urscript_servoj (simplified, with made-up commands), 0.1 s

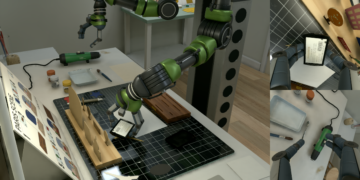R joints 26 -12 120 22 -110 33, 422 -344 157, 48 -22 -85, 42 -79 44, 57, tips 0 -38 145, 12 36 146, -12 36 146. L joints 20 1 85 50 -70 100, 515 271 41, 14 -13 -98, 65 -73 19, 55, tips 0 36 145, 12 -36 146, -12 -36 146. Torso joints 702. Base. Camera 861 1024 634, -41 -78 -47, -89 46 0
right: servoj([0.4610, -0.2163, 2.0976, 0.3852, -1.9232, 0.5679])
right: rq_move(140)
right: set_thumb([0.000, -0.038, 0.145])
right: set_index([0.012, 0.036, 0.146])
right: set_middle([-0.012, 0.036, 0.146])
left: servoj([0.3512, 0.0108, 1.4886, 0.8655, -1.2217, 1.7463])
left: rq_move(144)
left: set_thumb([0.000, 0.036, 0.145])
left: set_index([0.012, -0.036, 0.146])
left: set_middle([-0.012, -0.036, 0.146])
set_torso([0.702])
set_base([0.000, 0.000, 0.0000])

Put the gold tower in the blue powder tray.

right: rq_move(139)
right: set_index([0.012, 0.037, 0.146])
right: set_middle([-0.012, 0.037, 0.146])
left: servoj([0.3833, 0.0809, 1.4043, 0.9046, -1.4510, 1.4961])
left: rq_move(174)
left: set_thumb([0.000, 0.019, 0.141])
left: set_index([0.012, -0.022, 0.144])
left: set_middle([-0.012, -0.022, 0.144])
set_base([0.000, 0.000, 0.0002])
